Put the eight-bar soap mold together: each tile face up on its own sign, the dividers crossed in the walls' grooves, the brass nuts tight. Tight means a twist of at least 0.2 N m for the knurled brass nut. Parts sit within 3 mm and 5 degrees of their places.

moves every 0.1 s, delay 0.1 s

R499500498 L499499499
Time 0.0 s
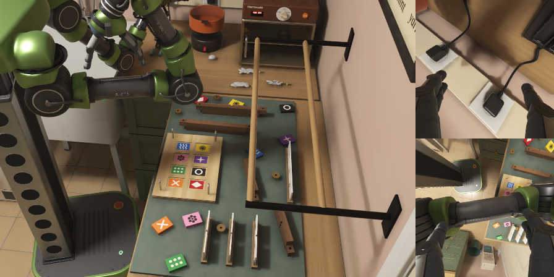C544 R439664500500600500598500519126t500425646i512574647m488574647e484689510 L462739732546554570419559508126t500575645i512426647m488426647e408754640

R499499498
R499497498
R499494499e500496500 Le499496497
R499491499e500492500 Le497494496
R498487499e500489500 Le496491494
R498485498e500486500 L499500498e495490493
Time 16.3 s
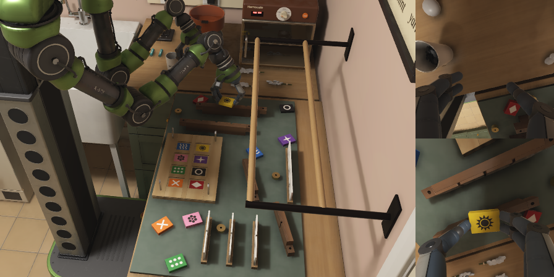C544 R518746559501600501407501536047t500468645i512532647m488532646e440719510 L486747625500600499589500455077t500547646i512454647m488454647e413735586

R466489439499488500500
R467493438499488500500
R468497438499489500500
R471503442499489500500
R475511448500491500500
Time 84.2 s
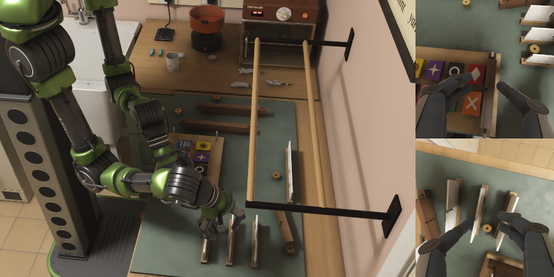C544 R519746422517598502403517480046t500468645i512531646m488531647e426730460 L488747473549587503492508401043t500531645i512470646m488470646e426730560

R566497523501503493500 L521488555500499506500
R565501523501503496500 L523492561500499506500
R563507522501503499500 L524495563500499506500
R558513520500503504500 L524497564500500506500
R552517518500502510500 L524498563501500506500
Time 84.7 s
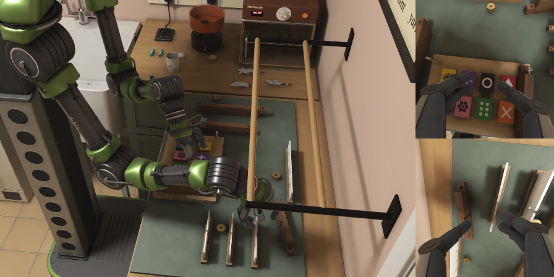C544 R546748431521598502403521485046t500468645i512531646m488531647e442724459 L498744496542591503492507401044t500531645i512470646m488470646e426733571

R542514516499502515500 L523499563501500506500
R532508514498501518500 L523500563501500506500
R521502512497501517500 L523501564501499507500
R512499510497501514500 L524500564500499507500
R505501507498501509500 L524500564500499507500
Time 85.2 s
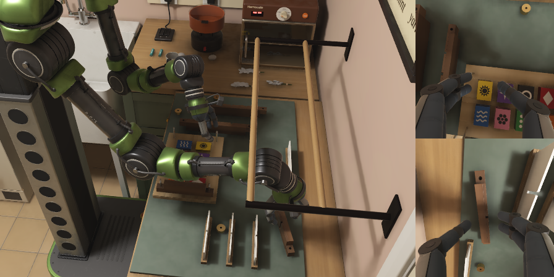C544 R559752436498600500401498487046t500468645i512531646m488531647e461712458 L508744522533594503491506401044t500531645i512470646m488470646e427733577

R501503504 L523500564501500506500
R499504501 L523500563501500506500
L524501563501500506500
L524503563501499506500
L523506562501499506500
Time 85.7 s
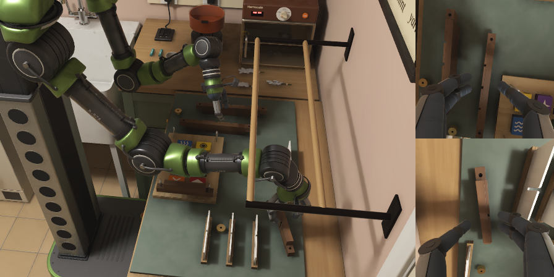C544 R559753437494600499401494487046t500468645i512531646m488531647e463710459 L518745548524597503491506401044t500531645i512470646m488470646e433733581

L520511555500499506500
L517514546500500505500
L512515533
L507514521501500502500
L503513511
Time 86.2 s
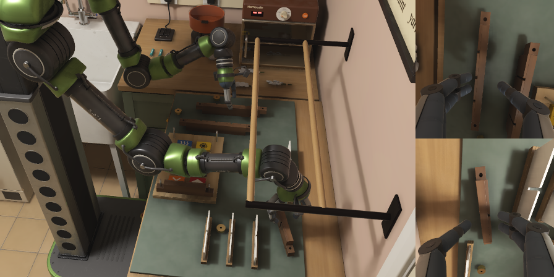C544 R559753437494600499401494487046t500468645i512531646m488531647e462710459 L525750566518598503491505401044t500531645i512469646m488470646e438731585

L501510505
L500506502
hold
hold
hold
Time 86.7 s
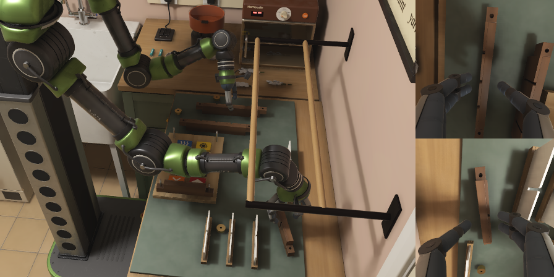C544 R559753437494600499401494487046t500468645i512531646m488531647e462710459 L525753567517598504491506401044t500531645i512469646m488470646e438732585

hold
hold
hold
L499500499
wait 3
R498503501t500503500i500496500m500496500 L500504500t500496500i500504500m500504500
R498508501t500504500i500495500m500495500 L501509500t500495500i500505500m500505500
R497512501m500495500 L501512501t500495500i500505500
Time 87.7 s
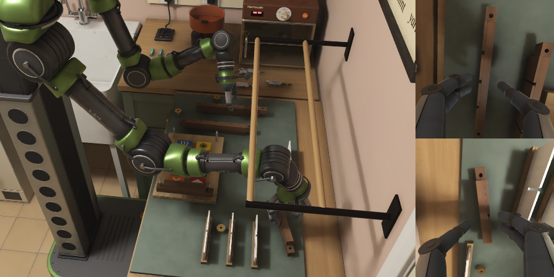C544 R559754437494600499401494487043t500469645i512529646m488529647e462710459 L525754567517598504491506401041t500529645i512471646m488471646e437732585

R497514501t500504500i500495500m500495500 L501513501t500495500i500505500m500505500
R498513501t500504500i500496500m500495500 L501513501500500499500t500495500i500505500m500505500
R498512500t500504500i500496500m500495500 L501512501t500495500i500505500
R498508500t500504500i500496500m500495500 L501508501t500495500i500505500m500504500
R498505500t500504500i500496500m500495500 L501505500t500495500i500505500m500504500
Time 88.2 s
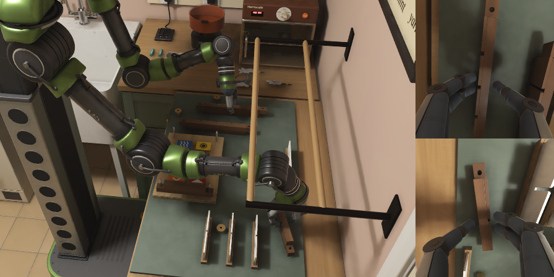C544 R559759437494600499401494487030t500475645i512522646m488522647e461711459 L526759567518598504491506401026t500521645i512479646m488478646e436732585

Rt500504500i500496500m500495500 L500503500t500495500i500505500m500504500
Rt500504500i500496500m500495500 Lt500495500i500505500m500504500
Rt500504500i500496500m500495500 Lt500495500i500499500m500504500
Rt500504500i500496500m500495500 Lt500496498i500504498m500503499
Rt500499501i500496501m500499500 Lt500486494i500512496m500511496
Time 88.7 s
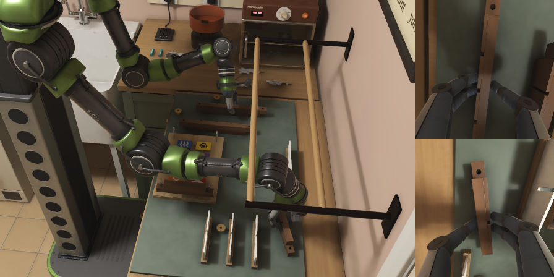C544 R558760437494600499401494487018t500481645i512517646m488516647e461711459 L526760567518598504491506401017t500516646i512481647m488482647e436732585

Ri500499500 Lt500478488i500520492m500519492
R499497501t500510496i500493497m500491496 Lt500475487i500522491m500521491
R497492503500499500500t500521490i500486493m500484493
R494487508500497499500t500527486i500481491m500479491 Li500522491
R489485514501494497500
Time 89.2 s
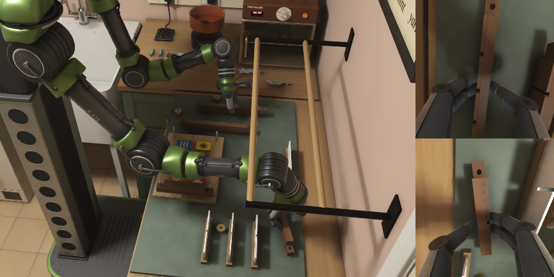C544 R558759438494600499401494487014t500483644i512514646m488514646e461712459 L526761567518598504491506401014t500514644i512483646m488483646e436732585

R482488524501490496500m500479491
R473493535501486494500t500524489
R466496544501482494500
R460496550501479495500
R458493553500478496500
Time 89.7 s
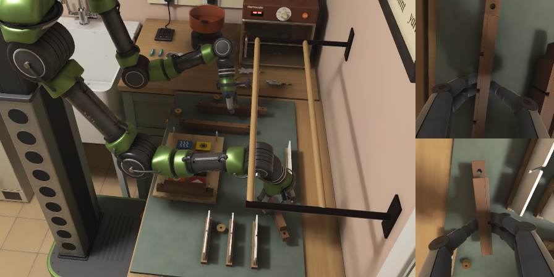C544 R549756450501600500405501469014t500483644i512514646m488514646e448721465 L526761567518598504491506401014t500514644i512483646m488483646e436732585

R458490555499477498500
R458487554499477500500
R458484554499477501500
R458483554498477501500
R458482554498477501500
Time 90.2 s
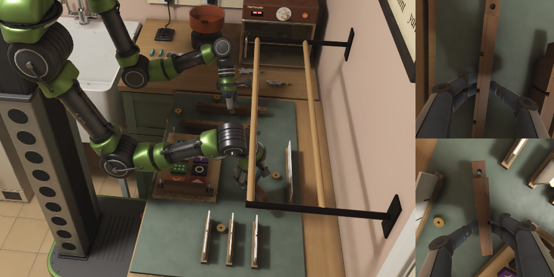C544 R533751472504600499420503441014t500483644i512514646m488514646e435728472 L526761567518598504491506401014t500514644i512483646m488483646e436732585

R459482554498478502500
R459482554499478503500
R459481554499478503500
R459482554499477503500
R459482554498477502500
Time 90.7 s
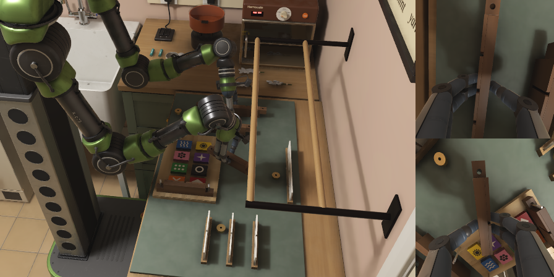C544 R516744494502600497442499418014t500483644i512514646m488514646e429731478 L526761567518598504491506401014t500514644i512483646m488483646e436732585

R459482555498477502500
R459484555499477503500
R459486554499478503500
R462491550499479503500
R466497543499482503500
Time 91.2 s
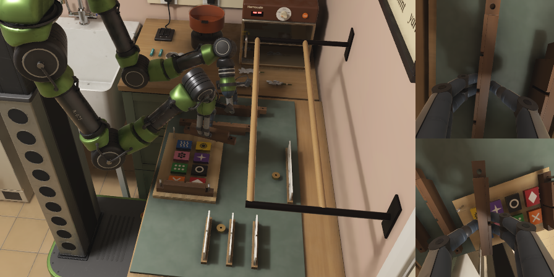C544 R499738516501600495471495404014t500483644i512514646m488514646e426731484 L526761567518598504491506401014t500514644i512483646m488483646e436732585

R474503534500486502500
R481509523500490502500
R489511514
R494511507
R497508502t500523489i500480491
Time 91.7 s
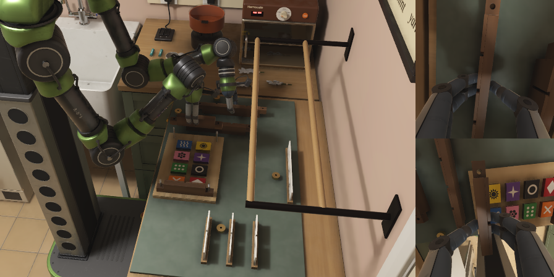C544 R491740528499600494488494401014t500483644i512514646m488514646e423732486 L526761567518598504491506401014t500514644i512483646m488483646e436732585

Lt500477489m500521491
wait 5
R499499499
hold
hold
R499502498498499500500
